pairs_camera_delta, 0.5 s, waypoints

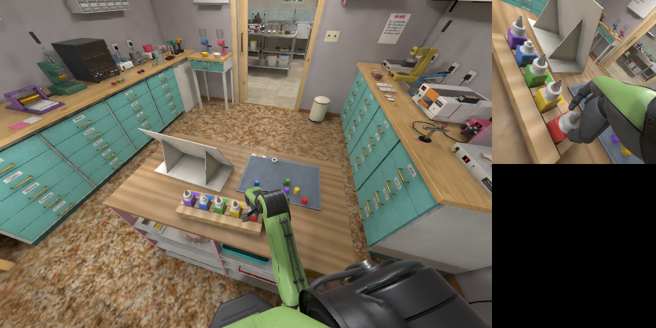R 25 176 657, 0 70 72, -33 -68 66, 20, tips 6 22 124, 23 71 126, 7 45 69, -10 42 61. Base. Head -17 46. Camera 709, 0 -70 -72

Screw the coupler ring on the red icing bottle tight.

position x=+0 y=+0 z=+0 grip=-20 thumb thumb_x=+1 thumb_y=+19 thumb_z=+0 index index_x=+2 index_y=-20 index_z=-4 middle middle_x=+0 middle_y=+0 middle_z=-1 ring ring_x=+0 ring_y=+0 ring_z=+0 | base forward=+0 left=+0 turn_left=+0.0
